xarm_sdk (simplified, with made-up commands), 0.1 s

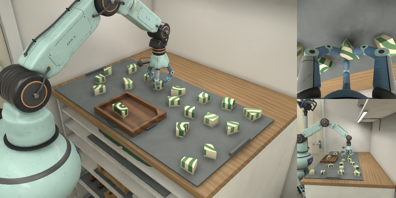R 604 51 917, 1 0 -100, 81 58 0, 33, tips 0 -25 133, 21 12 133, -21 12 133. Base. Camera -277 -825 1592, 58 63 -52, 72 -69 -3
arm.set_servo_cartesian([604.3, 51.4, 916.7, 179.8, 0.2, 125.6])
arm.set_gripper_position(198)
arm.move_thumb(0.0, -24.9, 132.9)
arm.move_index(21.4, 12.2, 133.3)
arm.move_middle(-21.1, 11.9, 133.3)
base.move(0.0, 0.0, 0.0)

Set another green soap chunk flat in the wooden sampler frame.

arm.set_servo_cartesian([604.4, 51.5, 916.5, 179.8, 0.3, 125.5])
arm.set_gripper_position(109)
arm.move_thumb(0.0, -18.7, 129.2)
arm.move_index(10.4, 6.1, 126.1)
arm.move_middle(-10.1, 5.8, 126.1)
base.move(-0.2, 0.1, 0.0)
